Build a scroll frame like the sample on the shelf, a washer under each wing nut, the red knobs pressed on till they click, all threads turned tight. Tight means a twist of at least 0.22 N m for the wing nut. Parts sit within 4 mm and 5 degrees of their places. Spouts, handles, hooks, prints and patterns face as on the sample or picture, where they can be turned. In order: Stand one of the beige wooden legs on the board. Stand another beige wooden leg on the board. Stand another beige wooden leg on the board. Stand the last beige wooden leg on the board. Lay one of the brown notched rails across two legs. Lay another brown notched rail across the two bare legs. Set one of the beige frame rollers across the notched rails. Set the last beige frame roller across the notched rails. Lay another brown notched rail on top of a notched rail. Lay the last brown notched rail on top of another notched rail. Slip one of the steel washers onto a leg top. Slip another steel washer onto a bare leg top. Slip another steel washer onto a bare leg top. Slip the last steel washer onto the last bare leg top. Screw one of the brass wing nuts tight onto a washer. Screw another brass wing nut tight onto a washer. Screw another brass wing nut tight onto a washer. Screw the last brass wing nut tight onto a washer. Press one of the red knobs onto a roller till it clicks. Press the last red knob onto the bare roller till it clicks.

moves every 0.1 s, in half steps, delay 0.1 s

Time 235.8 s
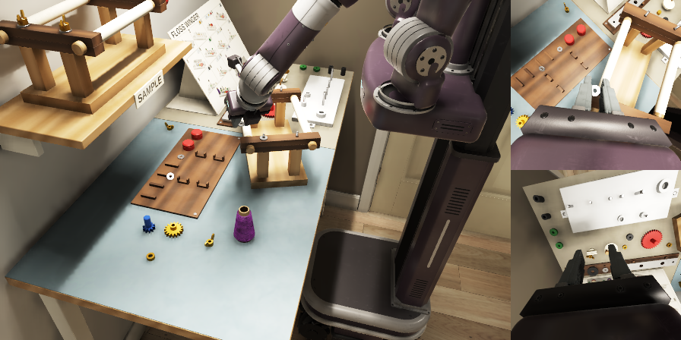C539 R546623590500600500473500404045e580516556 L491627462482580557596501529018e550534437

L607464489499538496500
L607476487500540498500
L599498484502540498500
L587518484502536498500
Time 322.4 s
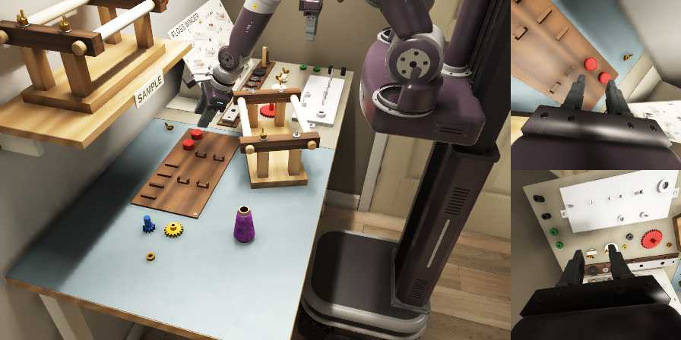C539 R546623590500600500473500404045e580515556 L459648494455587519483470594039e522538465

L433538570481562539500
L433536570480564533500
L430532564482562531500
L431524556486556530500
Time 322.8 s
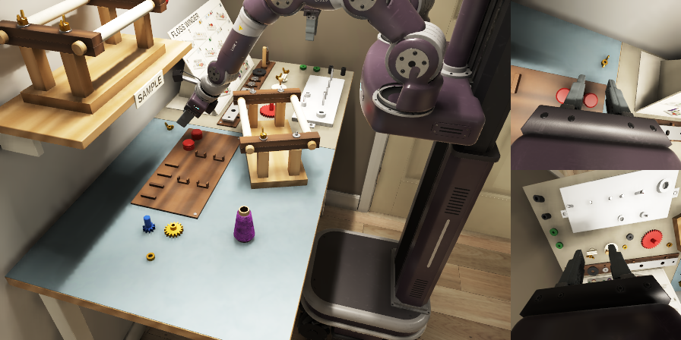C539 R546623590500600500473500404045e580515556 L445656509446578531532486594039e516554471

L440516545491544525500
L454510533495530521500
Re498498500 L474504516498516512500e503548495
L491498505
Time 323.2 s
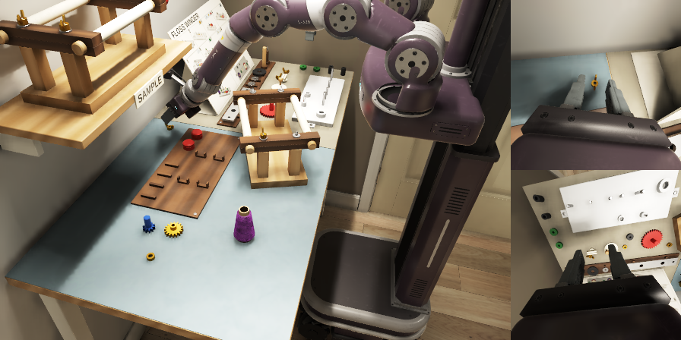C539 R546623590500600500473500404045e580515556 L433660518444572541558499581039e509566473

hold
hold
L494520503500496502500
L487540510500492502500
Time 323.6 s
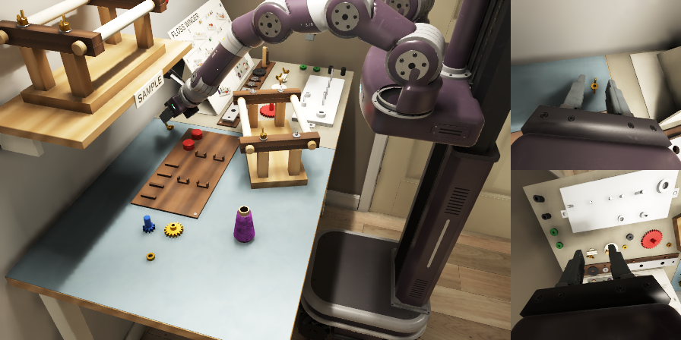C539 R546623590500600500473500404045e580515556 L433660518443571542559499581039e511570472

L488546512500492500500
L489534508
L494520503
hold
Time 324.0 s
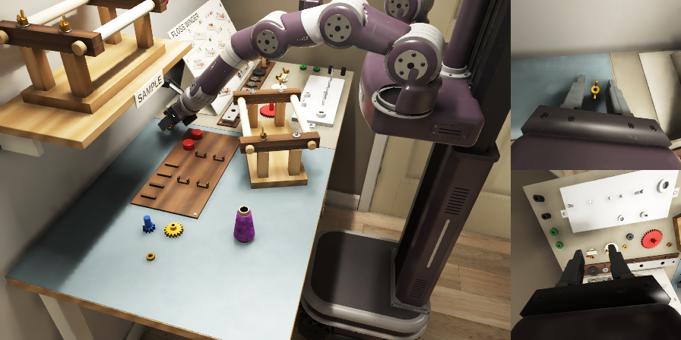C539 R546623590500600500473500404045e580515556 L430669520442571539555500583039e510579474

hold
hold
hold
L502498500500500500461
hold
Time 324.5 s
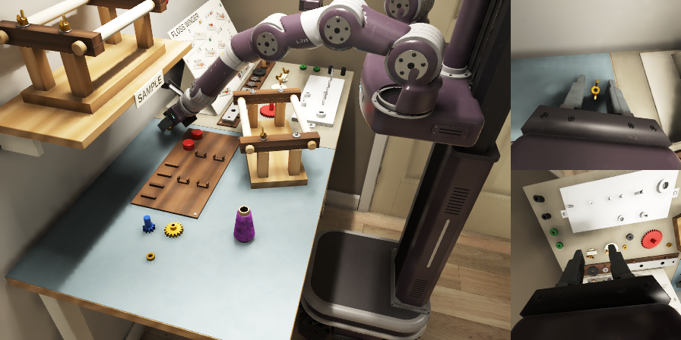C539 R546623590500600500473500404045e580515556 L430669520441571539555500583039e510581474

hold
hold
hold
hold
L507476495502496498500
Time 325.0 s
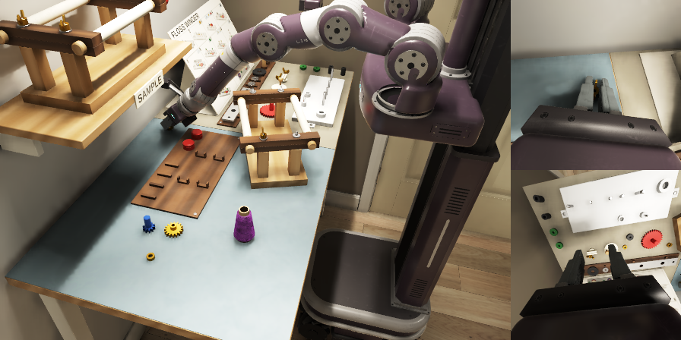C539 R546623590500600500473500404045e580515556 L430669520441571539555500583015e510581474

L519456491505490493500
L548450483515470478500
L579460473525450464500
L585462472533438459500
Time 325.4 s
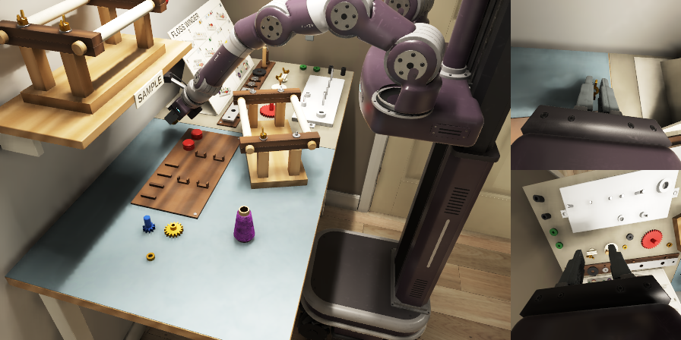C539 R546623590500600500473500404045e580515557 L436662518443574536542488590015e512572474

L577462473535432461500
L567460474535428463500
L563460475537426464500
L559460475535424463500
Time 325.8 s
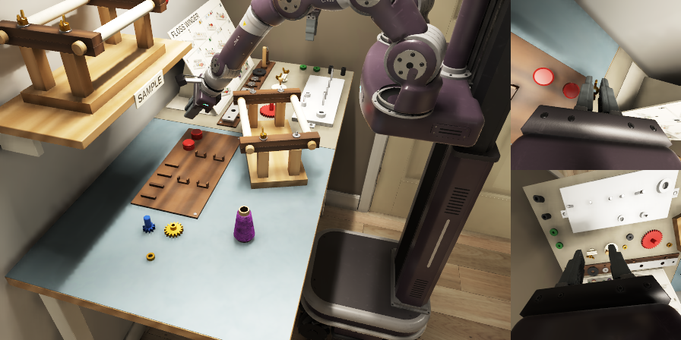C539 R546623590500600500473500404045e580515557 L451654513448581529488460591015e521557473

L557462474533424459500
L555462472528426458500
L554462470526424458500
L554462470523422460500
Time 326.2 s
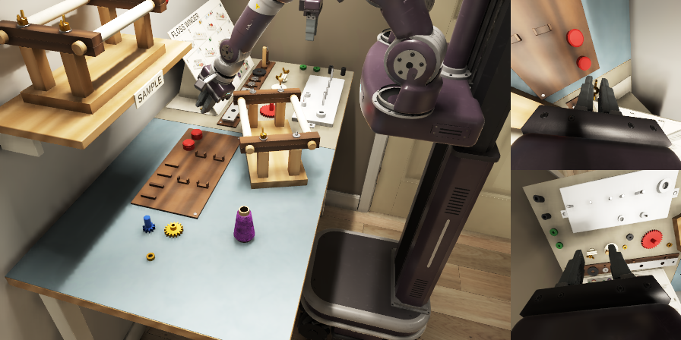C539 R546623590500600500473500404045e580515557 L462646507458588522434454559015e526544471

L554464466519420463500
L555464464517418463500
L555464462515416464500
L557466460513416466500
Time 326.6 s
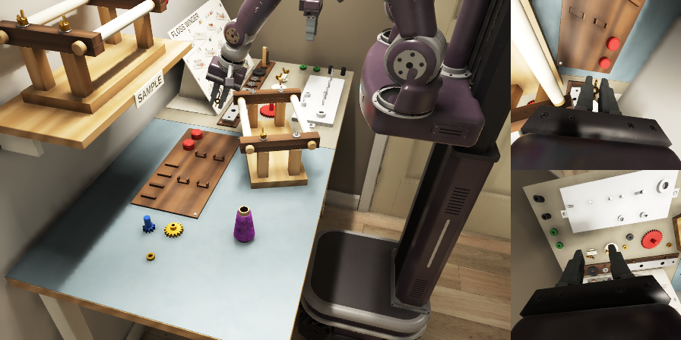C539 R546623590500600500473500404045e580515557 L475638499474595514403474498015e532532467

L558466455514414468500
L562466455514412470500
L562468455514414470500
L562470455514416468500
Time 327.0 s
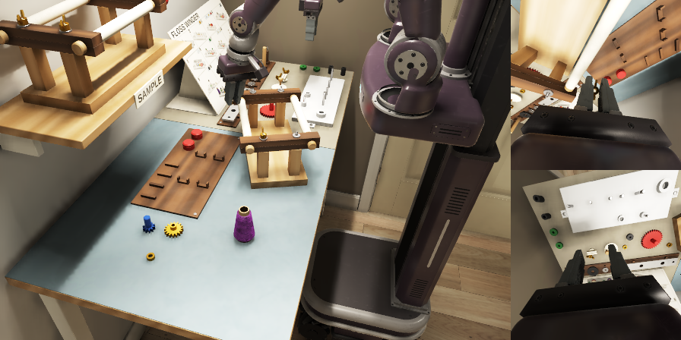C539 R546623590500600500473500404045e580515557 L485632492486598511416494446015e536526463

L563472457513416466500
L563474457513416464500
L561476459515418466500
L559478461515418466500
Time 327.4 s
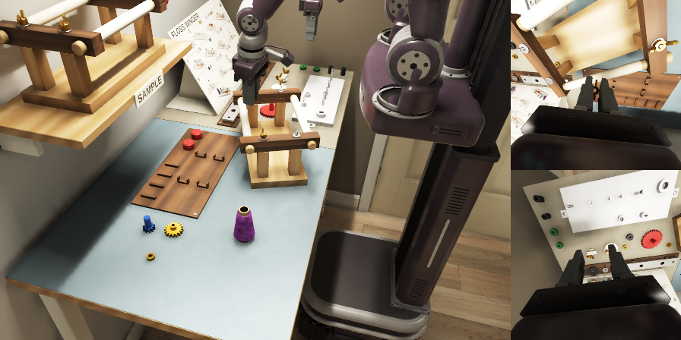C539 R546623590500600500473500404045e579515557 L498626483501599517463516409015e541520457

L559482461515420464500
L557486464517422463500e511482464
Re502502498 L554488468517422463500e505482465
L550492471517422461500
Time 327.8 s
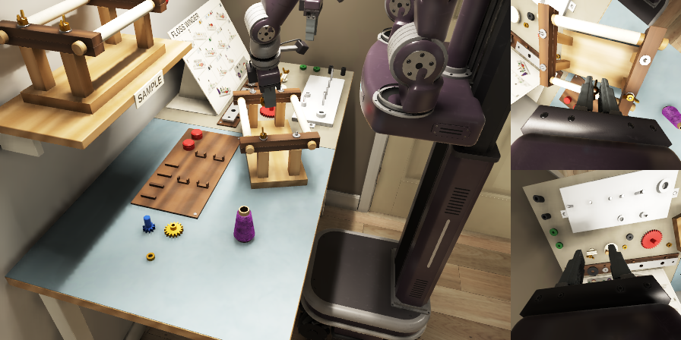C539 R546623590500600500473500404045e579515557 L509623476512594533524529407015e545515449

L547496473519424461500
L543500476518426459500
L540506480518430459500
L532514485520432459500
